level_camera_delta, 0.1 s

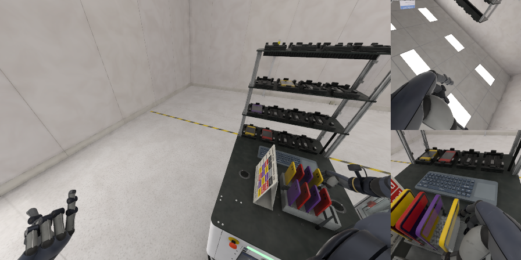R 594 592 389, -59 79 14, 42 15 90, 45, tips 14 8 125, 15 93 125, 7 44 66, -10 40 59, -21 40 53. L -351 330 160, -39 -55 74, -90 39 -19, 72, tips 15 12 123, 15 -106 123, 6 -44 74, -10 -41 66, -22 -39 59. Base. Head -20 34. Camera 681, 0 57 82, 100 0 0

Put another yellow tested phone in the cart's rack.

R500465499500500500485t502525497i501472499m500500497r500501498l500501498 L499500499500500500499i500500500m500499499r500500500l500500500 B500500500
